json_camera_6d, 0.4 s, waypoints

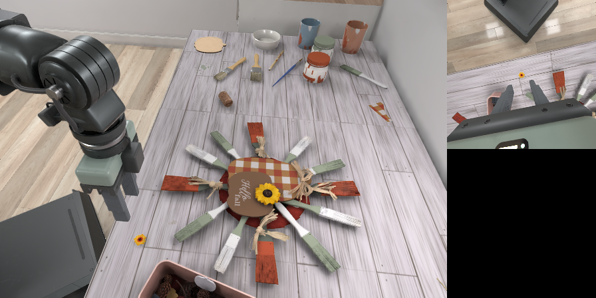R -169 92 536, -2 70 72, 9 -71 70, 42. Camera 1350, 2 -70 -72
{"arm": {"position": [-0.169, 0.092, 0.536], "rotation": [-0.995, -0.082, 0.049, 0.093, -0.711, 0.697], "gripper": 0.042}}

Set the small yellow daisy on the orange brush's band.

{"arm": {"position": [-0.171, 0.167, 0.613], "rotation": [-0.995, -0.082, 0.049, 0.093, -0.711, 0.697], "gripper": 0.042}}
